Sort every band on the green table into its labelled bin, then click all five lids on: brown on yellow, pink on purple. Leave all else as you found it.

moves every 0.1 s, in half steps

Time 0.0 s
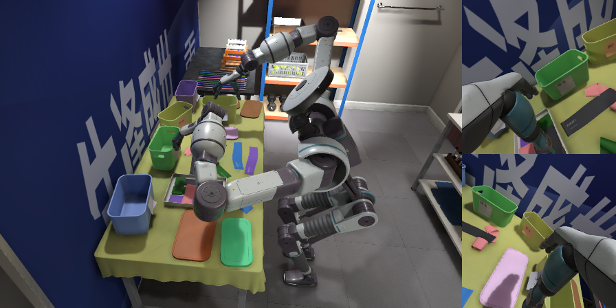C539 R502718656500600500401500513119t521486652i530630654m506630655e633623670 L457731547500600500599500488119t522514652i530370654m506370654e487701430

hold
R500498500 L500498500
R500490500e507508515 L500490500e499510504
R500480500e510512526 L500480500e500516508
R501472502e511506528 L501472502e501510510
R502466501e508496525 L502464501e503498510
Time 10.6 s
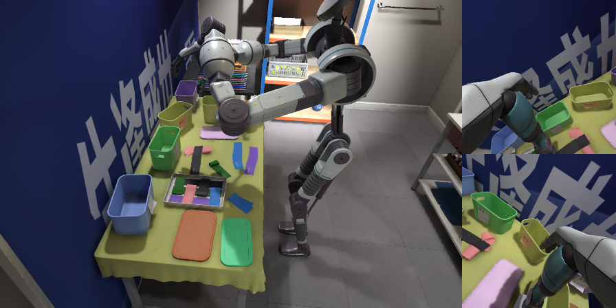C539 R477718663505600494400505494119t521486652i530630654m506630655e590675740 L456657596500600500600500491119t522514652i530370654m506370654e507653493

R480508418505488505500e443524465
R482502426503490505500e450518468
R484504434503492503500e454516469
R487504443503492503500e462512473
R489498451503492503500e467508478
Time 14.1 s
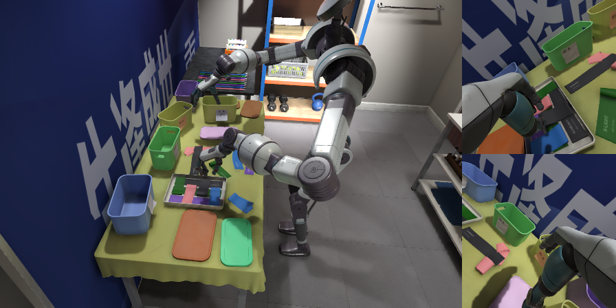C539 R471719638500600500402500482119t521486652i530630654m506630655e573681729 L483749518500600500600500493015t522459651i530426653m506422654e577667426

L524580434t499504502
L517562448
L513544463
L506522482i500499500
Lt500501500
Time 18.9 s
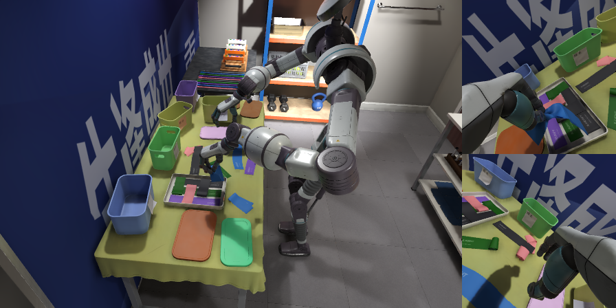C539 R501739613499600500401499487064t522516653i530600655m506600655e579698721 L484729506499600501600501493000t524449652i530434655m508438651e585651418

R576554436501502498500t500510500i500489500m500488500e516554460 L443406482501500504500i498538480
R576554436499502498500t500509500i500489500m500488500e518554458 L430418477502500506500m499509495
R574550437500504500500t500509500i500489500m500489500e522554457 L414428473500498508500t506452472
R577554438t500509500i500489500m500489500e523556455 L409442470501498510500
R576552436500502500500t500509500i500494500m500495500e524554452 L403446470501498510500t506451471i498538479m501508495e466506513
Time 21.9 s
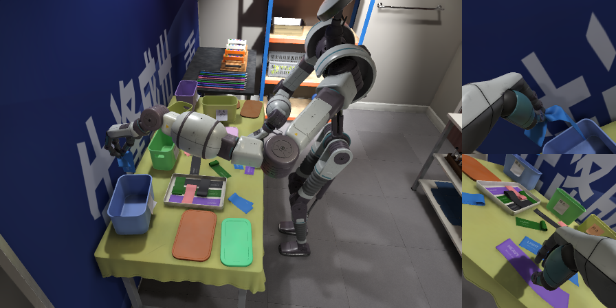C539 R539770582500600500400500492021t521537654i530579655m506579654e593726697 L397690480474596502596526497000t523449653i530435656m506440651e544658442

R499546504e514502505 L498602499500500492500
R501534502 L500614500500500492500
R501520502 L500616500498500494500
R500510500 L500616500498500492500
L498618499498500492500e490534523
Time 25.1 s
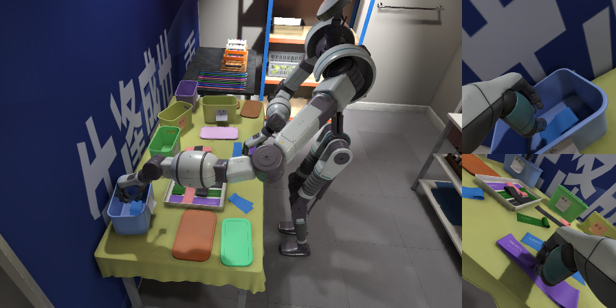C539 R538775583499600499400499492000t523555649i531572654m506568652e595726697 L398752479489599500599511497022t522463653i530421654m506421655e539679457

Rt505537479m500486494
R504506501501500498500i498466484
R504506501t505538478m501486493
Ri499465483m501486493
Rt505539477m501485492
Ri499465482
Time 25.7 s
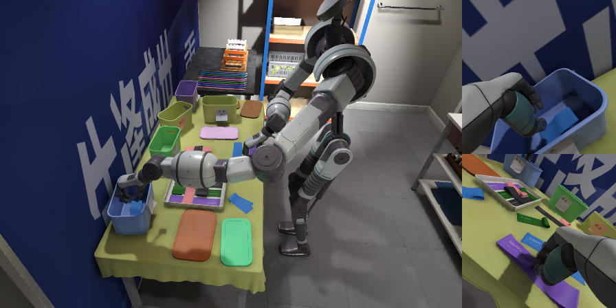C539 R538775583499600499400499492000t523554650i530571655m507567653e595726697 L398753479489599500599511497022t522463653i530421654m506421655e539679457

R504502501 L500496500
R499482502m499485492 L500476500
R488456503 L502450499
R476420504e462486498 L504420499e505464474
R471400501t506540477i499464482e449482495 L513410503e512460466
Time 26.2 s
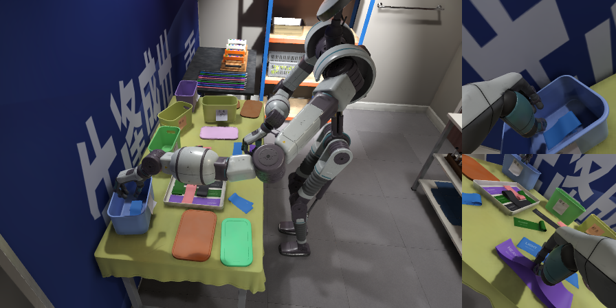C539 R536767583500600500400500492000t523554650i529571655m504565652e592725697 L398743479489599500599511497022t522463653i530421654m506421655e540675454

R468390502e444482490 L543428507499494498500e533468452
R466388503t506541476m503487493e442484484 L576460513501490498500
R462388506i498464481m503487493e438482484 L599498515501486496500
R457388509e433476483 L606518515501484496500
R448394516e435470490 L608534519501484496500
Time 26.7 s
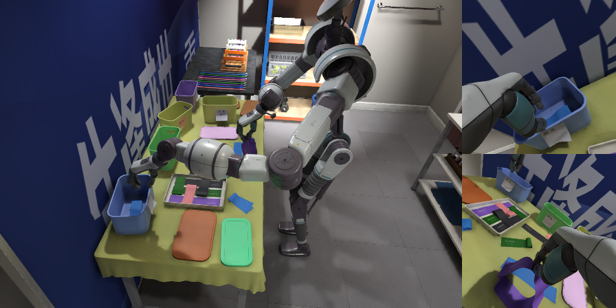C539 R527738585500600500400500492000t524554651i531571655m507564653e577720694 L416734482490600499599510507022t522463653i530421654m506421655e553671440

R437402527501502502500e442464499 L608538519501484496500
R427414538e450458513 L609536521501484496500
R421428546501504504500e461456523 L611536520501484496500
R417438553501504504500e469454531 L611536520501484496500
R414444556500502506500e476456535 L608536519500484494500
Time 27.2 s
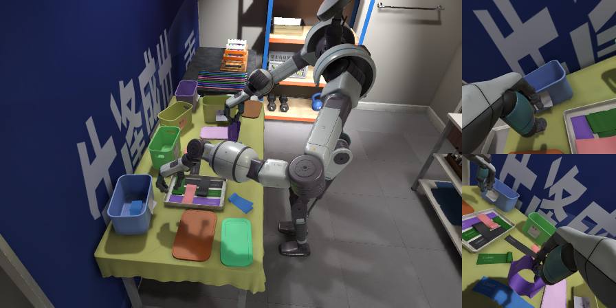C539 R508717594497600500400497494000t524554651i531571655m507564653e565709698 L444742487492600498597509521022t522463653i530421654m506421655e569669430

R410450559500502506500e481458536 L608538519500484494500
R410452559500504506500e482458534 L608536517500484494500
R410448559500504506500 L608532519501486496500
R413452563500502506500 L610536516503484495500
R417454570500502506500 L610538518503484495500
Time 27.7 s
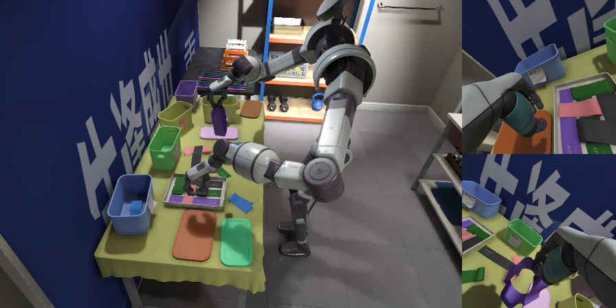C539 R485704610493600500400493496000t524554651i531571655m507564653e560699706 L471750491495600498594506534022t522463653i530421654m506421655e581667424

R421458577500502506500 L608534517501484496500
R428460586500504506500 L608534519500484494500
R436468594502504506500e517460549 L608536519500484494500e525496491
R444472600502504506500 L608536519501484496500e523498494
R449474605500502506500 L607534519501484496500e523502494
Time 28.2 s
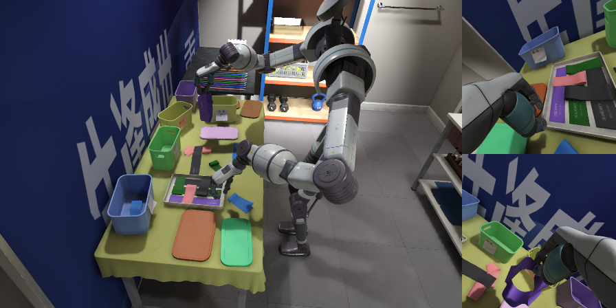C539 R467694632489599501401489498000t524554651i531571655m507564653e563688717 L499758496497600499588503547022t522463653i530421654m506421655e589665421

R459480608500502506500 L604532518501486496500
R466486613500502506500 L595530516501486496500
R468488614500504506500 L575524511501488496500
R468488614500504506500 L552518509499492496500
R468488614502504506500 L526510505
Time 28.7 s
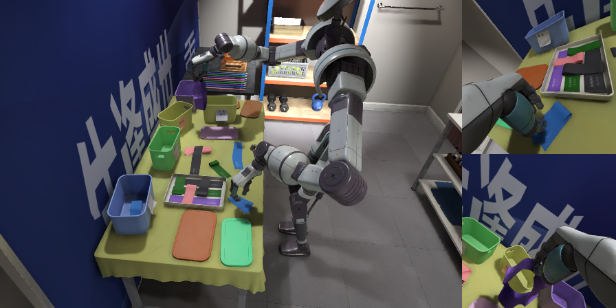C539 R457690660484599500401484500000t524554651i531571655m507564653e574681730 L521764500500600499583501556022t522463653i530421654m506421655e594667421

R468490614502502506500e544466540
R468488614502502506500
R471486615500504506500
R470490614500504506500
R468488614500502506500
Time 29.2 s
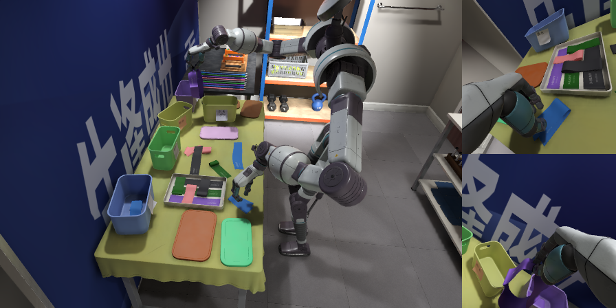C539 R449687690480598501402480503000t524554651i531571655m507564653e584674738 L522765500500600499582500557022t522463653i530421654m506421655e594668421

R463486611502502506500
R459486610502504506500
R454488606502504506500
R449486605502504506500
R445488597502502506500e476486496
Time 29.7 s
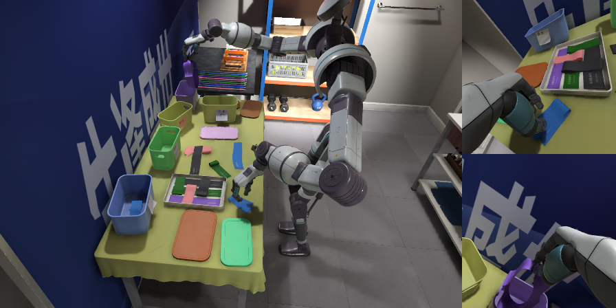C539 R438683718476597502403476505000t524554651i531571655m507564653e584670740 L522765500500600499582500557022t522463653i530421654m506421655e594668421

R445488589502502506500
R454492568502502506500
R465492547
R481496524501502504500
L502500499
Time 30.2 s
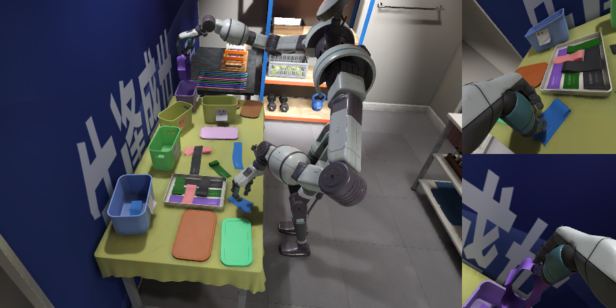C539 R428681734473596502404473505000t524554651i531571655m507564653e577668738 L521765500500600499582500557022t522463653i530421654m506421655e594668421

hold
hold
hold
hold
L499502498
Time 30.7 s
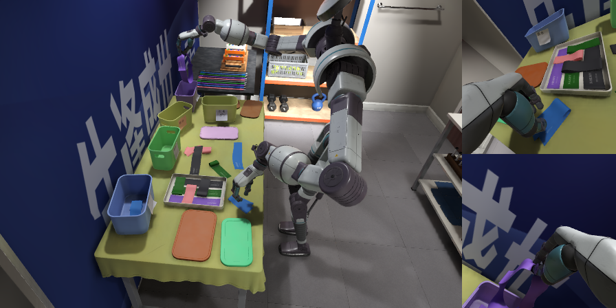C539 R428681734472596503404472506000t524554651i531571655m507564653e577668738 L522765500500600499582500557022t522463653i530421654m506421655e594668421

hold
L500502500
hold
hold
hold
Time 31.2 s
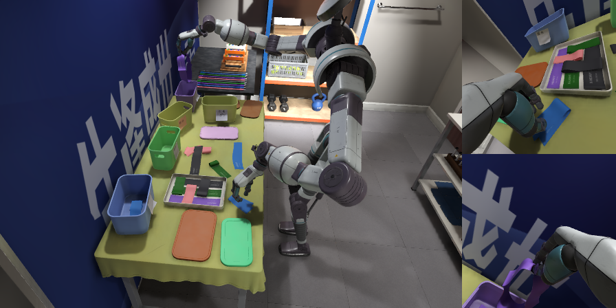C539 R428681734472596503404472506000t524554651i531571655m507564653e577668738 L522765500500600499582500557022t522463653i530421654m506421655e594668421

hold
hold
hold
hold
hold
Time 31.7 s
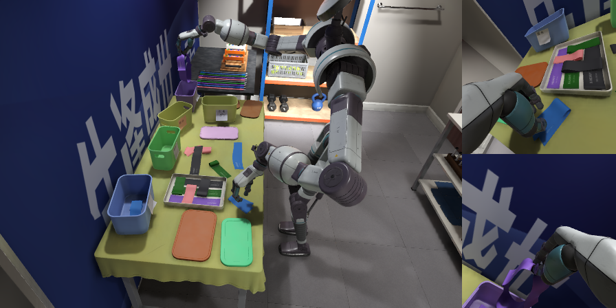C539 R428681734472596503404472506000t524554651i531571655m507564653e577668738 L522765500500600499582500557022t522463653i530421654m506421655e594668421

R500524500499500498500 L500518500
R500552500499500496500 L499536502
R500586500500500494500 L501550504
R500600500500500494500 L497546505
R501612502500500492500 L499534502
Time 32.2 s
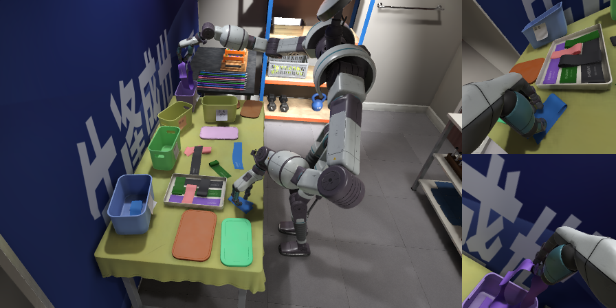C539 R428696734476597502403476506000t524554651i531571655m507564653e578673736 L522774500501600499582500557022t522463653i530421654m506421655e594674423

R502616499500500492500 L501520502t500499500i500501500m500502500
R502616499500502492500 L500510500t500496500i500505500m500506500
R502618499500502492500e495530483 Li500504500
R500618500498500492500 L502508501t500496500i500504500m500506499
R498614501500500492500 Lt500496500i500505500m500501499
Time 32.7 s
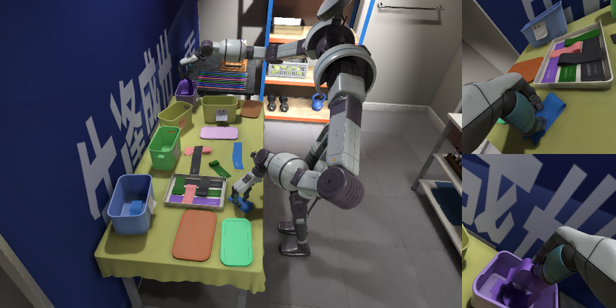C539 R429726734484599501402484506000t524554651i531571655m507564653e577681731 L521775500500600498582501557016t522460653i530424655m505424655e595675424

R500610500500500494500 Lt500496500i500505500
R500602500500500494500i497464482 Lt500496500i501500500
R502582501498500494500t502529485i498474488m499493496 Lt500496500
R500554500499500496500t499504498i498493496m499506500 Lt500496500i500500499
R498526501t498486502i499507499m499515501 Lt500495500
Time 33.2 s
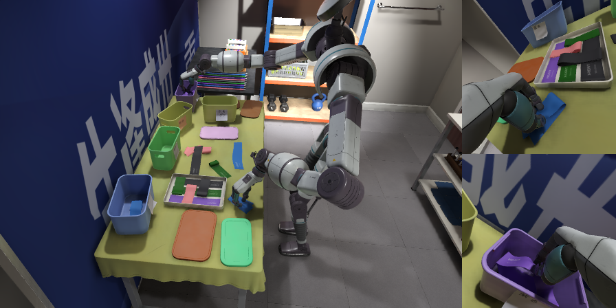C539 R429749734489599500401489506000t523554650i529571655m506564652e574688725 L521775500499600498582502557012t522456654i530423655m505424654e595675424

R499510498t498482503i501509499m500517502
Rt498479503i501509500m500515502 Lt500494500
Rt499490501i501505500m500505501 Lt500497499
R498500501t500498500i500501500 Lt502479492i500514495m501507497
Ri500499500 Lt505461481i500527489m501514494
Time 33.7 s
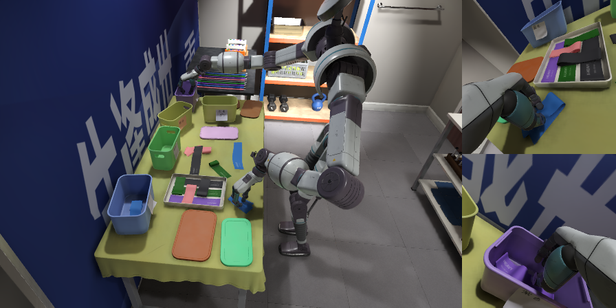C539 R429751734489599501401489506025t521535653i530580654m506581654e573689725 L521775500500600499582501557007t522451653i529422655m506425654e595675424

Rm500499500 Lt507452472i500536484m501518492
R500496500 L503504503t506461476i499533485
R500476500 L499486502e493488496
R500450500 L492460502e490476492
R499418498 L478428502t505460475e489464489
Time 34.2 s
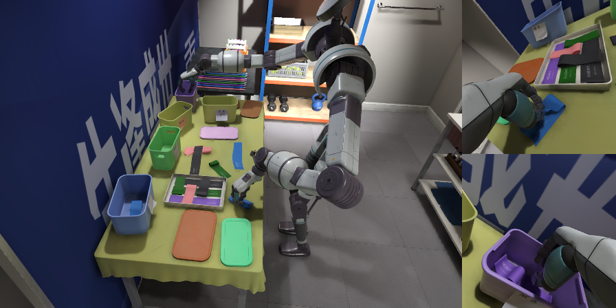C539 R429746734489599501401489506023t521536653i530580654m506580654e574687726 L520772500500600499582501557000t525443650i532426654m506432652e594673423

R501404487 L472406503i497533484e488458487
R506414461 L469394502m501511495e486454487
R514442428499498496500 L470394504e486458487
R518470404501496496500 L466394503e485462490
R519490393499494498500 L461396502m501511494e483464492
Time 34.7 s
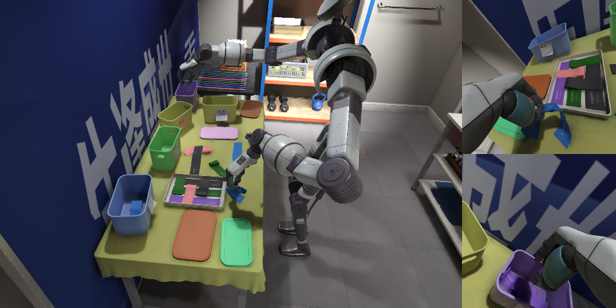C539 R431728721490600501401490505023t521536653i530580654m506580654e576683730 L512746501500600499582501557000t525443651i531426654m506433652e590662420

R520504387499494498500 L452400498
R520502389499494498500e500514492 L441404495500502500500
R522504389499496496500 L430416492501504504500
R522506389499496496500 L420424486500506506500
R519504385499494496500 L412436482498508509500
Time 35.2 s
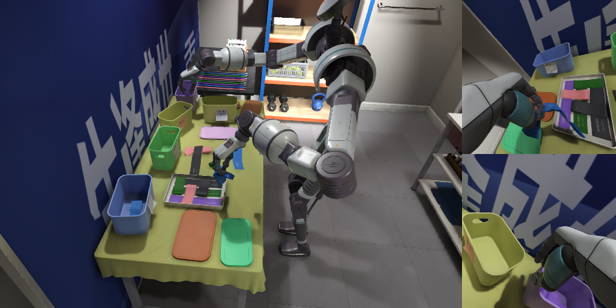C539 R437729693492600501400492501023t521536653i530580654m506580654e576688727 L496723500498600499584502555000t525443651i531426654m506433652e585657420

R520506387499494496500 L406446480498508509500
R520508389499494498500 L403452478498508509500
R520512389499494498500e482524472 L401452479500508508500
R520516389e479524468 L401452479500508508500
R520520389499496496500 L401452479498508509500
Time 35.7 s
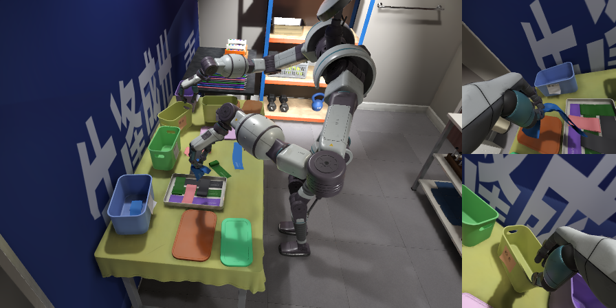C539 R442731664494600500400494496023t521536653i530580654m506580654e572694720 L472710494492600498587508549000t525443651i531426654m506433652e578659423

R521526391499494496500 L401452479499508511500
R519530393499494498500 L401454479499508511500e463506518
R521536393499494498500 L401454479501508510500e460504519
R519538393499494498500 L401452479501508510500e458506522
R520546395 L401456479501508510500e457510524
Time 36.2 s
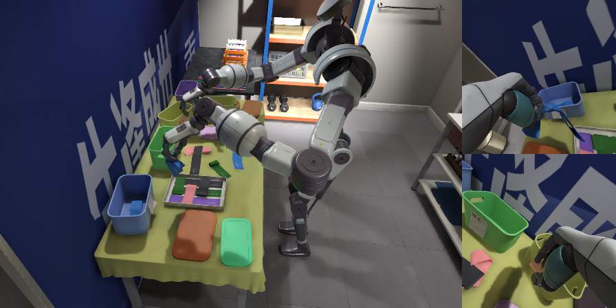C539 R448739636496600500400496491023t521536653i530580654m506580654e567703708 L446698489486599499590514542000t525443651i531426654m506433652e567661428

R518544398499496498500 L401454477499508511500e453508527
R520546397499494498500 L399460477499508511500e452508529
R521546399499494498500 L397464480501508510500e449508534
R518546398499496498500 L395468480501508510500e448506537
R518548398499496498500 L395472480501508510500
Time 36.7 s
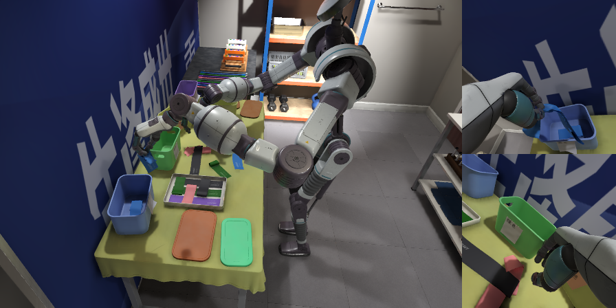C539 R452750610497600500401497487023t521536653i530580654m506580654e563711693 L419687484479598500591520536000t525443650i531426654m506433652e554663436

R520550397501494498500 L398482482498508509500t504460475
R521544399501494498500 L404484482499506511500
R517542402499496498500e487522437 L424490487500504508500
R519542408499496498500 L448496491500504506500
R514532428500496500500 L474498495
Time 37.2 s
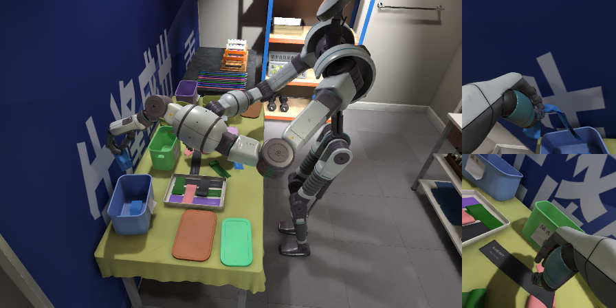C539 R457762585500600500401500483023t521536653i530580654m506580654e560718676 L398683480474597502592524531000t525442651i531426654m506433652e541664446

R511520449
R506510476
L501502502
hold
hold
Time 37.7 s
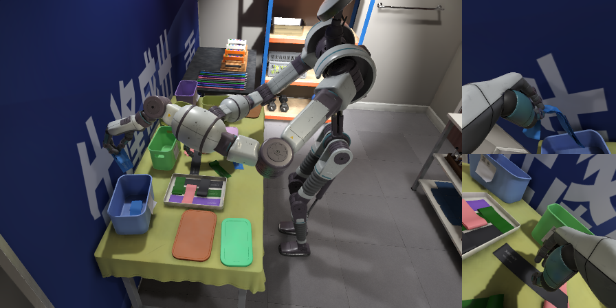C539 R459765578500600500402500482023t521536653i530580654m506580654e559720671 L397683480473596502592526530000t525442650i531426654m506433652e541664447

hold
hold
hold
hold
hold
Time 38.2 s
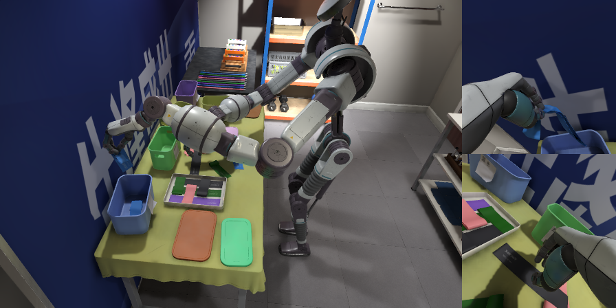C539 R459765578500600500402500482023t521536653i530580654m506580654e559720671 L397683479473596502592526530000t525442650i531426654m506433652e541664447

R499518504 L500524500
R500534506 L500552500499500498500
R500546506 L500586500500500494500e503522505
R497540505 L498600501500500492500e502524508
R497530503 L500610500500500492500e503530512
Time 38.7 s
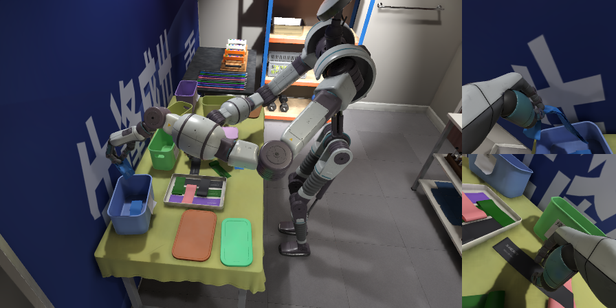C539 R458773579500600500402500482023t521536653i530580654m506580654e561722670 L397698479476597502593522530000t525442651i531426654m506433652e542668448

R501522502t500501500m500499500 L502618499500500492500e502536516
R500508500t500504500i500496500m500495500 L500614500498500492500e501534518
R500506500 L500614500498500492500
Rt500505500m500495500 L501618502500500492500
Rt500506500i500495500m500499500 L499616498500500492500
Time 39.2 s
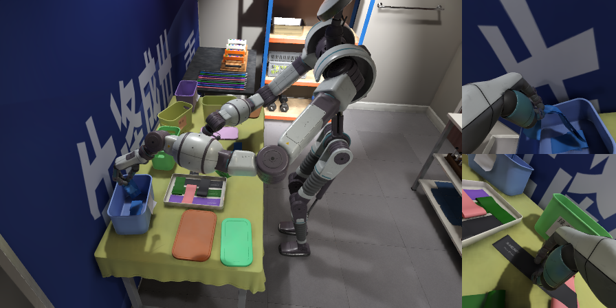C539 R458775579499600500402499482020t521537654i530578655m506577655e562722670 L398728480484599501594515530000t525442651i531426654m506433652e542677453

R502508501t500501500i500495500 L499612498498500492500
Ri500495500 L500604500498500494500e491528529
Rt500504499i500497499m500498499 L498580501499500496500t502473485i498525489m500506497
Rt502523493i499486495m500492497 L498554501499500496500t498499498i498509497m500496501
Rt505541483i499474489m501486494 L500528500t497518502i498497500m500489502
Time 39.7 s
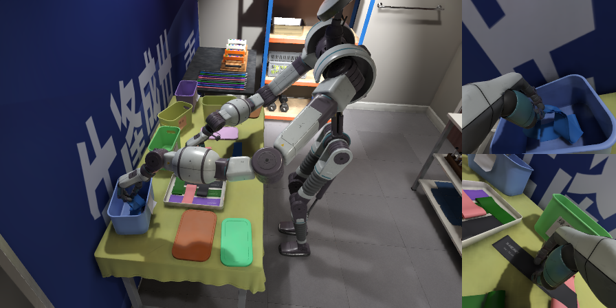C539 R458775579499600500402499482014t521540653i530576655m506575654e562722670 L398751479489599500595510530000t525443651i532426654m506432652e540684460

Rt508550473i499465483m501483492 L500510500t496522503i498495501m500488503
Rt506538479 Lt497523503i499492501m500490502
Lt499510502i500496501m500496501
Rt505536479m500489495 Lt500502500i500499500m500499500
Rt505536479i499466484m500488495 Lt501498500m500501500
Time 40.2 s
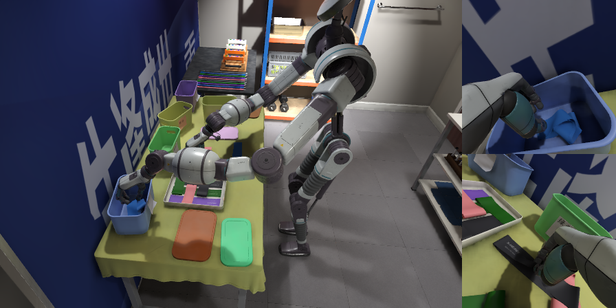C539 R458775579499600500402499482000t524555649i530573654m506569652e562722670 L398753480490599500595510530025t521466654i530420655m506420655e540684461

Rm500487495
Rt505537478i499465483 Lt500499500
Rm501488494 Lt500499500
Rt505538478i499464482m502488494 L499498498
hold
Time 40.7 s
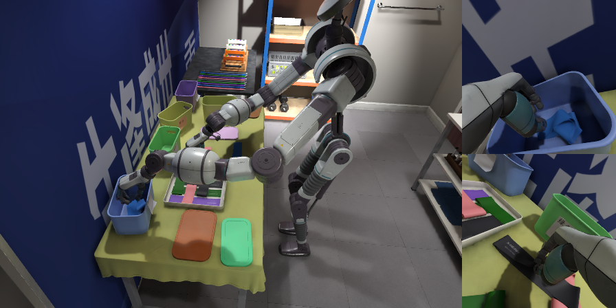C539 R458775579499600500402499482000t524555649i530573655m506567652e562722670 L398753479490599500595510530022t521463653i530421655m506420655e540684461

hold
hold
R502484501t505538477 L500476500
R502456499 L501448502
R500420500e479478514 L502412501
R500400500e471472514 L512402505
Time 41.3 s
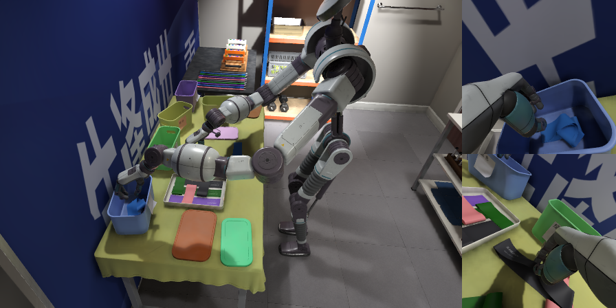C539 R458767579499600500402499482000t524555650i530573655m507567652e560721672 L398743479489599500595510530022t521463653i530421655m506421655e540681458

R501390502e468470513 L538416519499506498500
R502390499m500487493e467472507 L565448534501510496500
R501386502e465468507 L587492545501514496500
R502386506e465468509 L591528548501514496500
R504388522500504500500t505539477e472468518 L594554549500516494500
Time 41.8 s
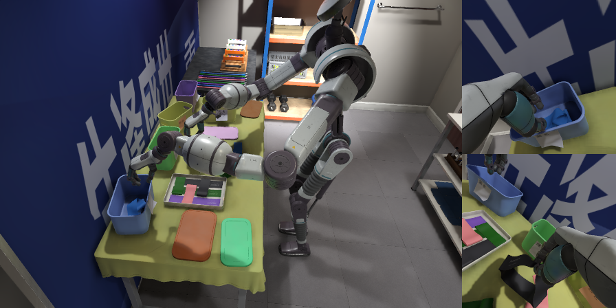C539 R459738580499600500402499482000t524555650i530573655m507567652e552713675 L414733488491600500597509522022t521463653i530421655m506421655e550678446

R509396541498508501500 L590564549500520492500
R515408562496516501500 L587566547498520492500e544504472
R519422580494526502500 L587570547498520492500
R525438593495532503500i498463482 L585570548500518494500
R526448599495532503500 L585570546500518494500
